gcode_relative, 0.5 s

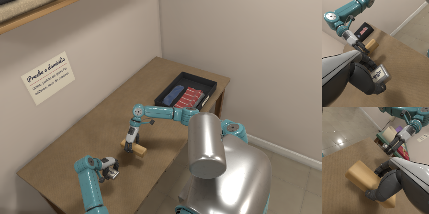R 579 -96 918, 0 0 -100, -2 100 0, 44, tips 15 19 124, 21 77 125, 4 78 124. L 562 107 942, 0 0 -100, -3 100 0, 45, tips 15 -17 124, 21 -77 125, 4 -78 125. Base. Camera -65 503 2006, 43 -60 -68, -84 -54 -6

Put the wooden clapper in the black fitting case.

T1 G91 G1 X9.7 Y-16.9 Z36.2 A0.1 B0.0 C-0.7 S29.5
T2 G91 G1 X0.0 Y0.0 Z0.0 A0.0 B0.0 C0.0 S30.2
